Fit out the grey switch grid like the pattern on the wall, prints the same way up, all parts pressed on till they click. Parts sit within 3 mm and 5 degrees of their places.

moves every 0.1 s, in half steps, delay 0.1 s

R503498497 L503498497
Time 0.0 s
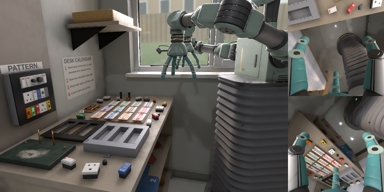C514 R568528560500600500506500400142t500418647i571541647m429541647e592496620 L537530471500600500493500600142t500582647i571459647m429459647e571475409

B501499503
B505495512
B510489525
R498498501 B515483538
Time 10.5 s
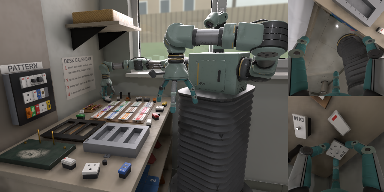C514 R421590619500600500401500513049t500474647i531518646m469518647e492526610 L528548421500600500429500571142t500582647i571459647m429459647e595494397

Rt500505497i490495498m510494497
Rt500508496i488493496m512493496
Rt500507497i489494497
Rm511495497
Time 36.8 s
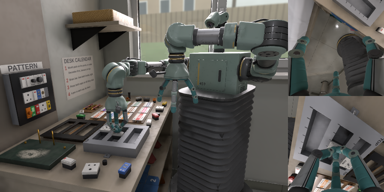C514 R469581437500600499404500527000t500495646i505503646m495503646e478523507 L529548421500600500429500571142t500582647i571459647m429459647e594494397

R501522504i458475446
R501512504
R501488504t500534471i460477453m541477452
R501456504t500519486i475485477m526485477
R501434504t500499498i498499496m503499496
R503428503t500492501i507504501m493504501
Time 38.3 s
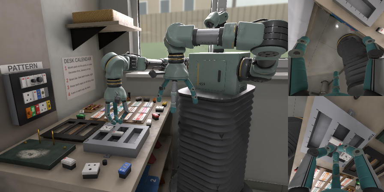C514 R469571437500600500404500527012t500486647i512507646m488507647e479516507 L528548421500600500429500571142t500582647i571459647m429459647e595493397

B513531503
B518542504
B519545504
B516539504
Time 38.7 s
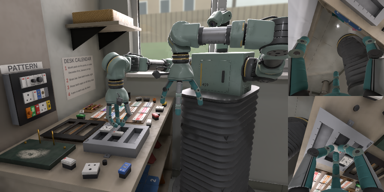C514 R475572423500600500404500526012t500486647i512507646m488507647e486516490 L534548407500600500429500570142t500582647i571459647m429459647e602494381

B510524502
hold
hold
hold
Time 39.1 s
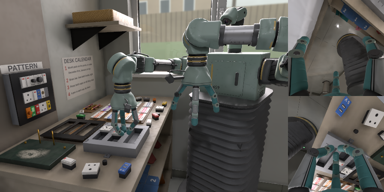C514 R479571413500600500403500526012t500486647i512507646m488507647e487515485 L539549398500600500429500570142t500582647i571459647m429459647e604493376

hold
hold
hold
hold
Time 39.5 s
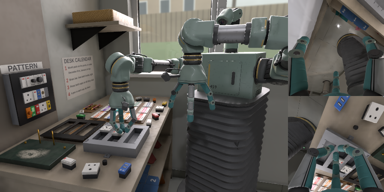C514 R479572414500600500403500526012t500486647i512507646m488507647e488516484 L538548399500600500428500570142t500582647i571459647m429459647e605493376

hold
hold
hold
hold
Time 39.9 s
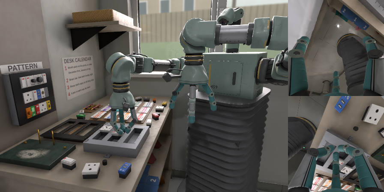C514 R478571414500600500403500526012t500486647i512507646m488507647e488516485 L538548399500600500429500570142t500582647i571459647m429459647e605493376

hold
hold
R504496505500502500500t500497500i503502500m497502500
R506496513500506500500t500488500i510506500m490506500
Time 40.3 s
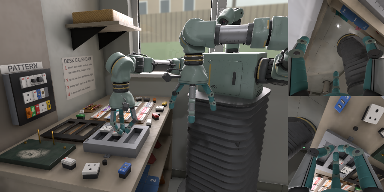C514 R478572414500600500403500526012t500486647i512507646m488507647e488516485 L538548399500600500429500570142t500582647i571459647m429459647e605493376

R514498533500522500500t500487500i512507500m489507500
R524506562500540500500t500490500m491505500
R539514599500564500500
R553522632500584500500
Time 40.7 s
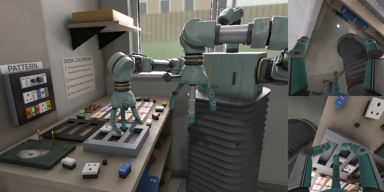C514 R480572420500600500407500538038t500473647i523513646m477513647e484517492 L538548399500600500429500570142t500582647i571459647m429459647e605493376

R563526657500600500500
R568530670500610500500e462560647
R570530673500614500500e475564649
R570530673500616500500e486566646
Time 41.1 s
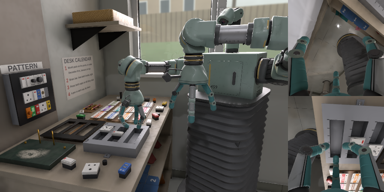C514 R489576443500600500438500578040t500472647i524514646m476514647e477525515 L538548399500600500429500570142t500582647i571459647m429459647e605493376

R566528670502612499500
R563526659501604498500
R553522630501586498500
R541516598502566499500
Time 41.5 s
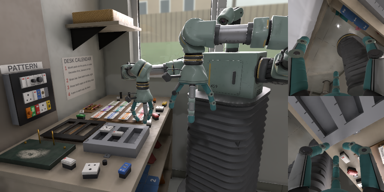C514 R499581468500600499491501600040t500472647i524514646m476514647e477533536 L538548399500600500429500570142t500582647i571459647m429459647e605493376

R526512559502542499500
R515508531
hold
hold
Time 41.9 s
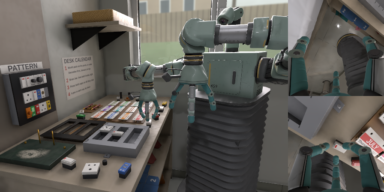C514 R503583478500600500515500599040t500472647i524514646m476514647e479535543 L538548399500600500429500570142t500582647i571459647m429459647e605493376

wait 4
R504498499
hold
hold
hold
R502504499
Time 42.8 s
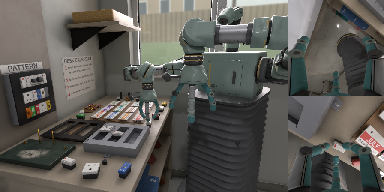C514 R503584478500600500515500599040t500472647i524514646m476514647e479535543 L538548399500600500429500570142t500582647i571459647m429459647e605493376

R502512499498498501500
R502524499
R502530501
R502528501
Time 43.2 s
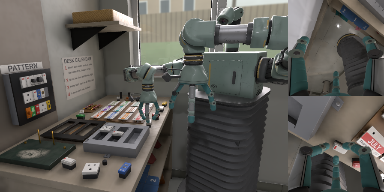C514 R503587478500600499514501599040t500472647i524514646m476514647e479537543 L538548399500600500429500570142t500582647i571459647m429459647e605493376

R502520501
hold
R502504499
hold
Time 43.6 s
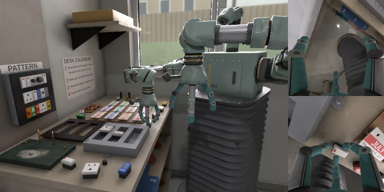C514 R503590478500600499514501599040t500472647i524514646m476514647e479538544 L538548399500600500429500570142t500582647i571459647m429459647e605493376

Rt500504500i497498500m504498500
Rt500505500i496498500m505497500
Rt500505500i496498500
Rt500505500i496498500m505497500
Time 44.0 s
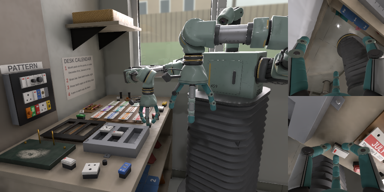C514 R503590478500600499514501599031t500477647i521512646m480512647e479539544 L538548399500600500429500570142t500582647i571459647m429459647e605493376

Rt500505500i496498500m505497500
Rt500505500i496498500m505497500
Rt500505500i501500500m501500500
Rt500501500i499499500m502499499
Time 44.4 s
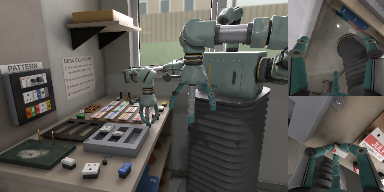C514 R503590478500600499514501599025t500482647i520511647m482510648e479539544 L538548399500600500429500570142t500582647i571459647m429459647e605493376

Rt500503498i494497497m507496497
Rt500506497i489494495m511494495
Rt500508496i487493494m513493494
hold
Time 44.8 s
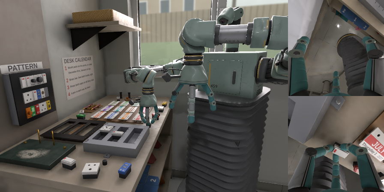C514 R503590478500600499514501599022t500483646i519510646m484509647e479539544 L538548399500600500429500570142t500582647i571459647m429459647e605493376

hold
R502482499i488495495
R499462498501504502500
R483428486501516502500
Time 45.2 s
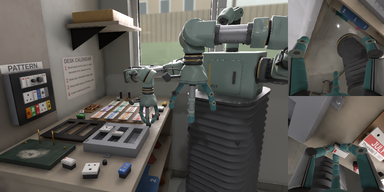C514 R503588478500600499514501599021t500483646i518510646m484509647e479538544 L538548399500600500429500570142t500582647i571459647m429459647e605493376

R464402471500534500500
R432406445500562500500
R400428423500588500500
R374458404502612499500
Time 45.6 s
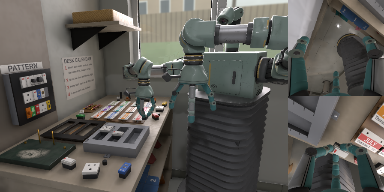C514 R494575471500600499539501592021t500483646i518510646m484509647e477531538 L538548399500600500429500570142t500582647i571459647m429459647e605493376

R358480392500626500500
R352492387500632500500
R350496386500634500500m513495494
R356498392501628502500e510488372
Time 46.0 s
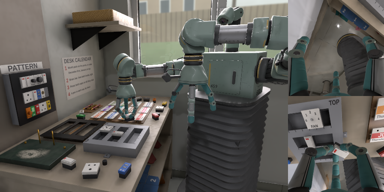C514 R472573454501600500588499547021t500483646i518510646m484509647e477530523 L538548399500600500429500570142t500582647i571459647m429459647e605493376

R366498398501620502500e518474368
R383502413501604504500
R404510428499586504500
R433518451499562504500
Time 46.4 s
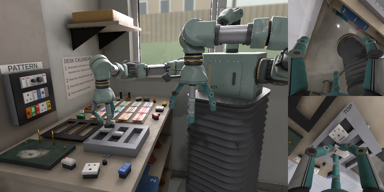C514 R452574440501600500599499490021t500483646i518510646m484509647e480527504 L538548399500600500429500570142t500582647i571459647m429459647e605494376

R461526472499538502500e517502443
R482524487
hold
Ri487496495
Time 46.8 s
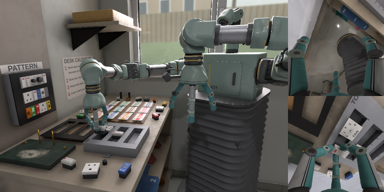C514 R447578436501600500596499474021t500483646i518510646m484509647e482527497 L538548399500600500429500570142t500582647i571459647m429459647e605494376

R502500501501500502500
hold
hold
R505498503
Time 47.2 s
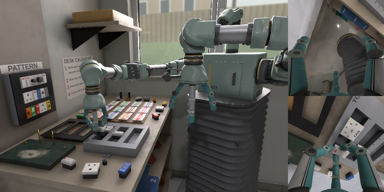C514 R447578436500600500596500474021t500484646i518511646m484509647e482527497 L538548399500600500429500570142t500582647i571459647m429459647e605494376

R506500505
R504500505500498500500
R504502505m514495493
R503506503
R505512503
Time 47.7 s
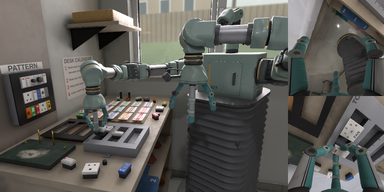C514 R447579437500600500597500474021t500484646i518511646m484509647e481527498 L538548399500600500429500570142t500582647i571459647m429459647e605494376

R504516501
R504516501
hold
R502504501
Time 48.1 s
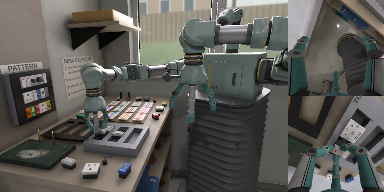C514 R447581437500600500597500475021t500484646i518511646m484509647e481529498 L538548399500600500429500570142t500582647i571459647m429459647e605494376

hold
hold
hold
Rt500504498i490496496m510497495
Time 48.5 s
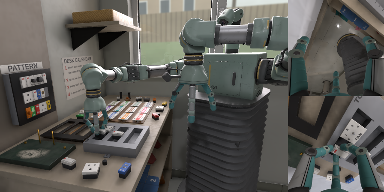C514 R447582437500600500597500475021t500484646i518511646m484509646e481529498 L538548399500600500429500570142t500582647i571459647m429459647e605494376

Rt500501500i497499499m504499499
R504500501t500499500i501500500m499500500
Rt500498500i502501500m498501500
Rt500497500i503502500m498502500
